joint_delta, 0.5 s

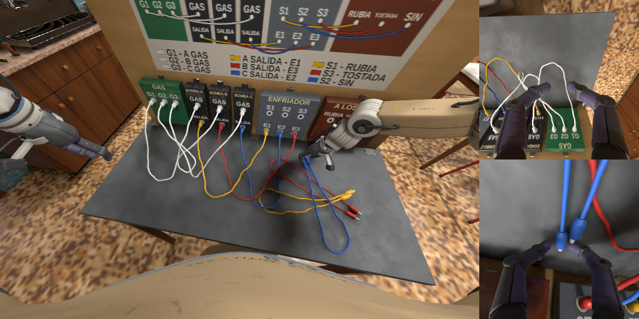R joints 91 36 -122 87 -44 -12 43, 502 -294 17, 34 4 -94, -13 99 0, 26, tips 0 -21 146, 0 22 147. L joints 142 62 -124 130 -78 15 55, 340 363 241, 21 -4 -98, 17 99 0, 27, tips 0 22 146, 0 -22 146. Torso joints 529. Base. Head 0 54. Camera 92 1 568, 58 0 -81, 0 -100 0

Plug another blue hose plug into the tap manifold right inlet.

R512515484540503486517502t500499500i500501501 L504499502499497505500501t500500500i500500500 T498 B500500500 E500500
